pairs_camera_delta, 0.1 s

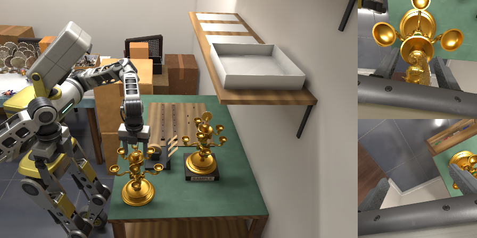R -370 148 824, -5 81 58, 21 -56 80, 110. L -170 131 1041, -5 81 58, 100 9 -3, 63. Base. Camera 966, 5 -81 -58

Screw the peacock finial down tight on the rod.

R: position x=+0 y=+0 z=+0 | L: rotation rx=+0.1 ry=-2.4 rz=-1.7 grip=-40 | base forward=+0 left=+0 turn_left=+0.0
